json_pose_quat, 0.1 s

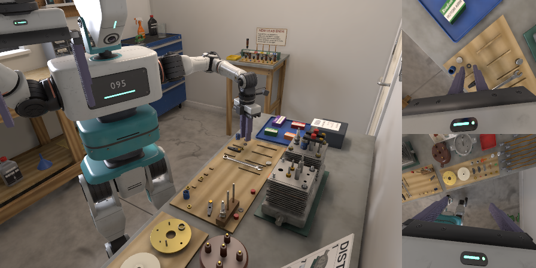R 420 -200 461, 0 0 -100, 0 -100 0, 128. L 213 488 51, 1 0 -100, 99 -11 0, 26. Base. Camera 953 -205 652, -73 46 -50, 55 83 -5
{"right": {"position": [0.420, -0.200, 0.461], "rotation": [0.001, -1.000, 0.001, -0.001], "gripper": 0.128}, "left": {"position": [0.213, 0.488, 0.051], "rotation": [0.001, 0.743, 0.669, 0.002], "gripper": 0.026}, "base": [0.000, 0.000, 0.000]}

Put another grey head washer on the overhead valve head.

{"left": {"position": [0.214, 0.488, 0.031]}}
